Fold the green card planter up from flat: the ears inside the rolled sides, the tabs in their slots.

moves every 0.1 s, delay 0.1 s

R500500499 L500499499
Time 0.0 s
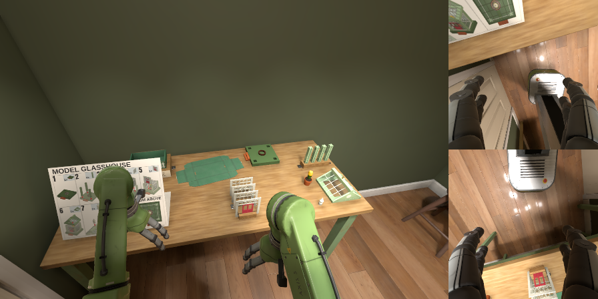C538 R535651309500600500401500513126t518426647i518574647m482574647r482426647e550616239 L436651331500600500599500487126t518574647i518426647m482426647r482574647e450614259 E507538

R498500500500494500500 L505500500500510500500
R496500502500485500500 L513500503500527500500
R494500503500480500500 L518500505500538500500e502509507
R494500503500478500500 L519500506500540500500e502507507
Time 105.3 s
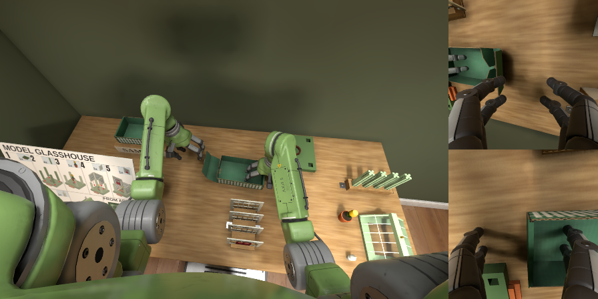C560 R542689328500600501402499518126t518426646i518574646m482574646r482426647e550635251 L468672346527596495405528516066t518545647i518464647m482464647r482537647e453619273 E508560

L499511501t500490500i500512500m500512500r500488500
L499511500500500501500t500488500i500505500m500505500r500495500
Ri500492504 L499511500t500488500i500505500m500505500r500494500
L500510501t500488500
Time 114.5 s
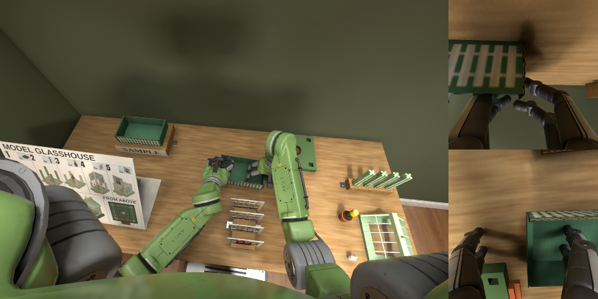C560 R543689328500600501402499518126t518426647i518573647m482574647r482426646e550635252 L497681342514557581401500517002t518505644i518488645m482471647r482491633e438632235 E508560

Ri500494502 L503511500t502498501
L502511500t503496501
Rt501500500 Lt503491498i500511495r500501502
Rm500498500 Lt502487495i500511495r500501503
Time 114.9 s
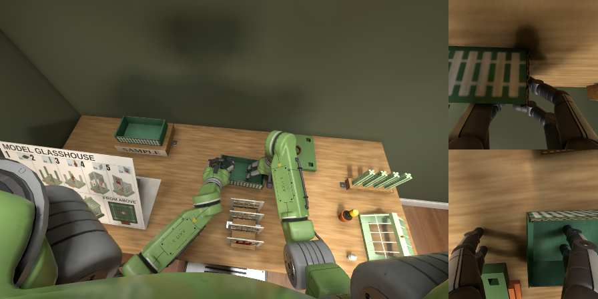C560 R542689328500600501402499518126t518426647i518574647m482574647r482426646e550635252 L497683342514557581401500517002t519509648i518492644m482471647r482491632e438632236 E508560

Lt500484492i500512495r500502504
hold
Rt500501500 Lt500507500i500494500r500502501
Lt500512500i500493499r500503502
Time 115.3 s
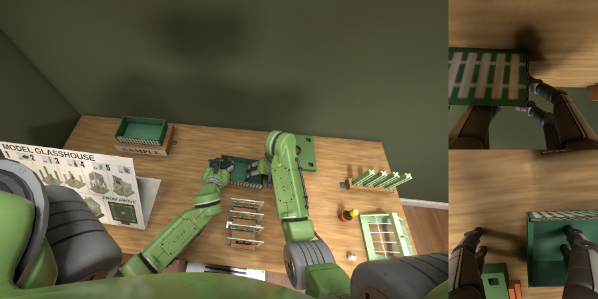C560 R542689328500600501402500518126t519426647i518574646m482574646r482426646e550635252 L497683342514556581401500517001t520508648i518491644m482471647r482490632e438632236 E508560

Lt501515501r500505503
Lt501506501r500505504
Rt500501501i500493503m500498502 Lt500497501i500500501r500505505
Lt500493500r500505505
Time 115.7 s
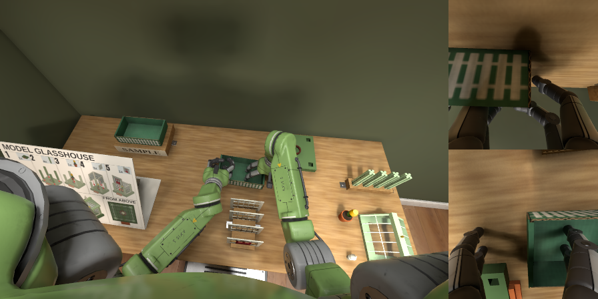C560 R542689328500600501402500518126t519427646i518575646m482574646r482426646e550634252 L498683342514557581401501517021t520522648i518485643m482471647r482492632e437632236 E508560

Lt500494500i500502501r500504505
Lr500503505
Rm500497501 Li500501500r500502504
Ri500492503
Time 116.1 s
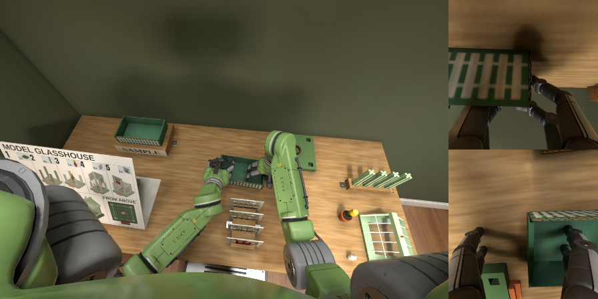C560 R542689328500600501402500518126t519427647i518575646m482575647r482426646e550635252 L498683342514556581401501517012t520514649i518486645m482471647r482492633e437632236 E508560

Rm500497501
Lr500503503
Rt499500500m500497501 Lr500504503
hold
L499503500r500505503
L499497500r500505503
L499492501r500504502
Rt500500499 L500488501r500501500
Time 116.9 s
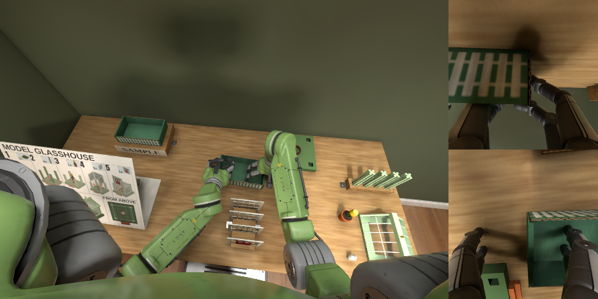C560 R542689328500600501402499518126t518426647i518574646m482574647r482426646e550634252 L497682341514557581401500517012t520514649i518487645m482471647r482494635e437632235 E508560

L500492501t499499499i500500501r500497498
Rt500499500
Ri500492503 Lt498499499
Rt501500500 Lt499500499i500501501r500498499
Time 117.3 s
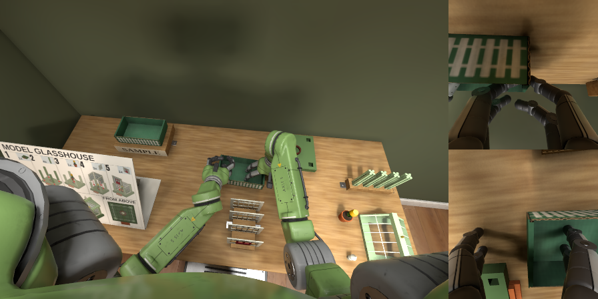C560 R542689328500600501402499518126t518426646i518574647m482574647r482426646e550634252 L497679341514557581401500517011t520513648i518486645m482471647r482493634e437631235 E508560

Rt501501500
hold
Rm500496501r500500501 L500501501
Rt500501501 L500502502
hold
Rt500502501
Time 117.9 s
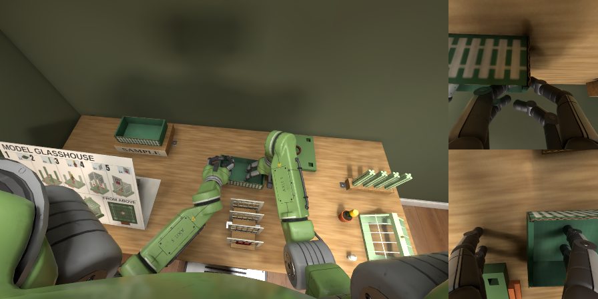C560 R542689328500600501402499518126t519426647i518574647m482574646r482425647e550634251 L497679342514557581401500517010t519513647i518487646m482471647r482492633e437631235 E508560

Rr500501500
hold
R501508497 L499492501496500501500t500508500i500492501m500508500r500529514
R501506497t499501500m500497502 L499476501489500502500t500513500i500486501m500503500r500535514
R501503498r500501500 L497466499484500503500t500517500i500482500m500496500r500535510
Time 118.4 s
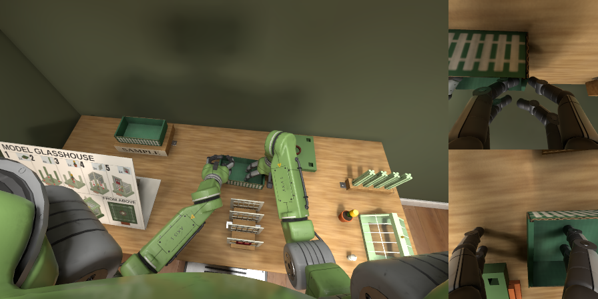C560 R542689328500600500402500518126t519427647i518574646m482574646r482426647e550634251 L497677341513561578401500517019t519518647i518483647m482474647r482505642e438631235 E508560

R500500498i500491503 L494463495482500503500t500517500i500482500m500487500r500525502
R500497498t500499500 L490464491481500503500t500517500i500482500m500483500r500521500
R501493498r500499500 L485465487481500503500t500517500i500481500m500482500r500519500
R501485498i500495502 L483467485482500503500t500518500i500481500m500482500r500519500
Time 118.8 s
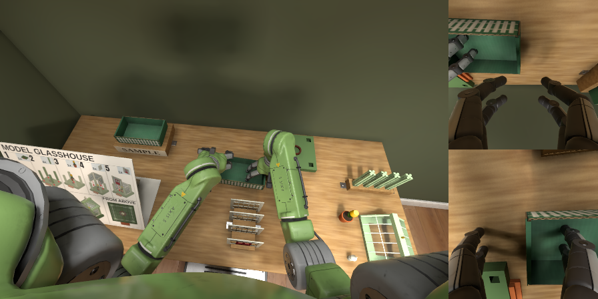C560 R542687327502600500402502518126t518427647i518569648m482572648r482427647e550634251 L493662338511580559401501517063t519540647i518461647m482461647r482539647e443627238 E508560

R500473499i500502500m500501500 L484470486484500503500t500516499i500484499m500484499r500516499
R501462498i500507498m500502499 L488479490488500503500r500511499
R503455495 L494490496i500495499
R505453493 L498498499498500501500m500498500r500502500
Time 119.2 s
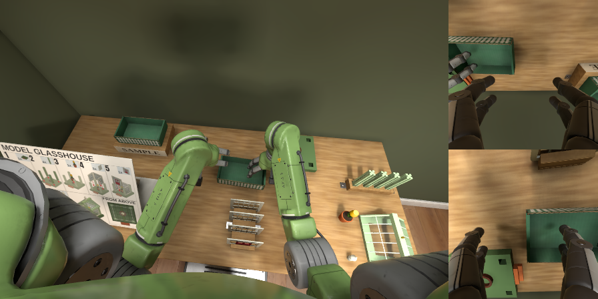C560 R543674326503600500402503518126t518426647i518571648m482573648r482426647e549631252 L488652333508590543402500517098t519558646i518444647m482443646r482557646e448621242 E508560

R507455490i500502499
R507461488
R507468489
R505478492
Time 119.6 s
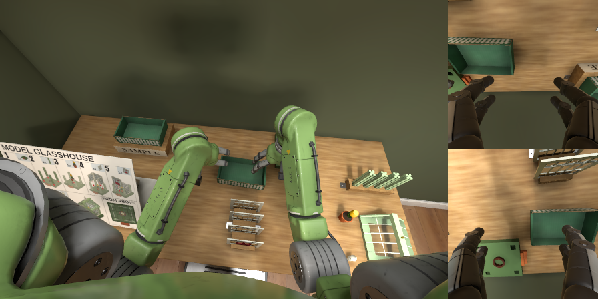C560 R545656322503600500402503518126t518426647i518573647m482573647r482426647e550622250 L487652333507591542402500517100t519558646i518443646m482442647r482558646e448621243 E508560

R502490496
Re500483497 L500500499
hold
hold
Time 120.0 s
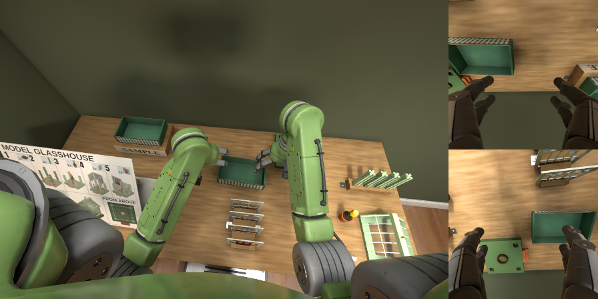C560 R546652321503600500402503518126t518426647i518574647m482573647r482426647e550617249 L487652333507591542401500517100t519558646i518443646m482442647r482558646e448621243 E508560

hold
hold
L500499497
hold
hold
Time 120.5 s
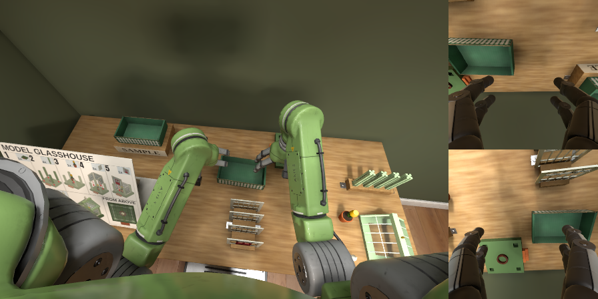C560 R546652321504600499402504518126t518426647i518574647m482573647r482426647e550617249 L487652332507591542401500517100t519558646i518443646m482442647r482558646e448621242 E508560

hold
hold
hold
hold
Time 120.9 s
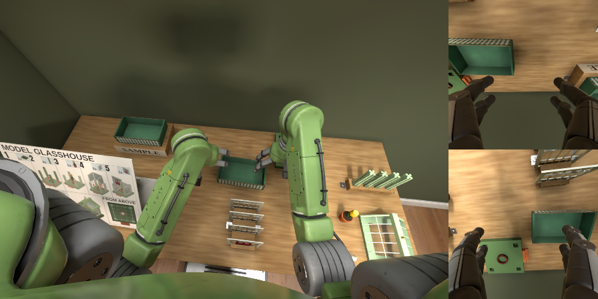C560 R546652321504600499402504518126t518426647i518574647m482573647r482426647e550617249 L487652332507591542401500517100t519558646i518443646m482442647r482558646e448621242 E508560

hold
hold
hold
hold
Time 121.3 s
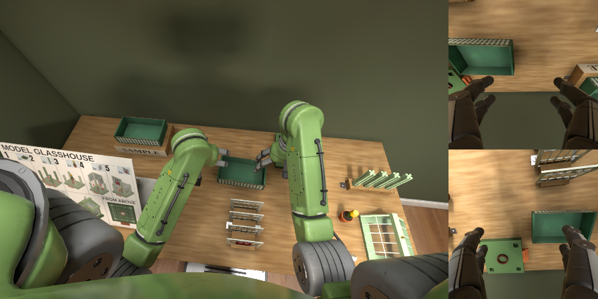C560 R546652321504600499402504518126t518426647i518574647m482573647r482426647e550617249 L487652332507591542401500517100t519558646i518443646m482442647r482558646e448621242 E508560

done
